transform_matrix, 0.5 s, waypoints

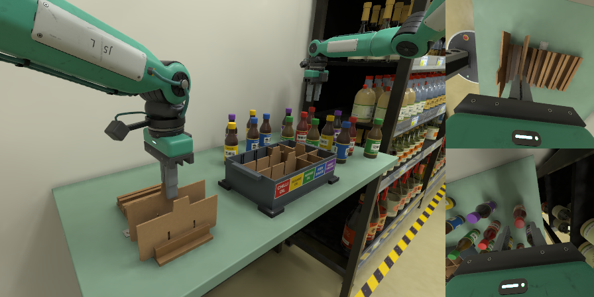R 696 -558 192, 1 0 -100, 0 -100 0, 44. L 415 250 105, 0 0 -100, 100 7 0, 2. Base. Camera 7 407 353, 77 -53 -35, -56 -83 2
right matrix: 1.000 0.000 0.005 0.696 0.000 -1.000 0.003 -0.558 0.005 -0.003 -1.000 0.192; gripper: 0.044
left matrix: -0.075 0.997 0.002 0.415 0.997 0.075 -0.001 0.250 -0.002 0.002 -1.000 0.105; gripper: 0.002
base: 0.000 0.000 0.000

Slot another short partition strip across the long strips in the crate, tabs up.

right matrix: 1.000 0.001 -0.003 0.696 0.001 -1.000 0.000 -0.559 -0.003 0.000 -1.000 0.191
left matrix: 0.121 0.993 0.004 0.420 0.993 -0.121 -0.003 0.208 -0.002 0.004 -1.000 0.186; gripper: 0.000
base: 0.000 0.000 -0.001
